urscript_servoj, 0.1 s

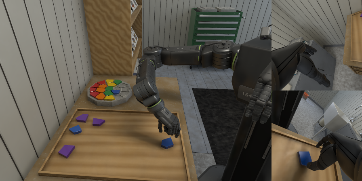R joints 69 66 -76 113 115 -75 -72, 396 -212 73, 0 0 -100, -38 92 0, 33, tips 12 8 105, 13 70 106, 6 36 62, -8 34 55, -18 33 50. L joints 154 29 -114 121 106 -70 84, 409 43 345, 0 0 -100, -100 0 0, 81, tips 13 10 103, 18 -89 104, 3 -90 105, -11 -90 102, -24 -88 86. Torso joints 673. Base. Camera 838 131 586, -54 -67 -51, -77 64 -1
servoj([1.2108, 1.1525, -1.3318, 1.9661, 2.0023, -1.3057, -1.2548]) # right
rq_move(151) # right
set_thumb([0.012, 0.008, 0.105]) # right
set_index([0.013, 0.070, 0.106]) # right
set_middle([0.006, 0.036, 0.062]) # right
set_ring([-0.008, 0.034, 0.055]) # right
set_little([-0.018, 0.033, 0.050]) # right
servoj([2.6908, 0.5033, -1.9839, 2.1079, 1.8497, -1.2231, 1.4728]) # left
rq_move(0) # left
set_thumb([0.013, 0.010, 0.103]) # left
set_index([0.018, -0.089, 0.104]) # left
set_middle([0.003, -0.090, 0.105]) # left
set_ring([-0.011, -0.090, 0.102]) # left
set_little([-0.024, -0.088, 0.086]) # left
set_torso([0.673])
set_base([0.000, 0.000, 0.0000])

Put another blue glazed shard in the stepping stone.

servoj([1.2198, 1.1564, -1.3283, 1.9736, 2.0085, -1.3123, -1.2469]) # right
set_thumb([0.013, 0.008, 0.105]) # right
set_ring([-0.008, 0.034, 0.056]) # right
servoj([2.6938, 0.5050, -1.9775, 2.0963, 1.8591, -1.2325, 1.4610]) # left
set_torso([0.664])
set_base([0.000, 0.000, 0.0004])
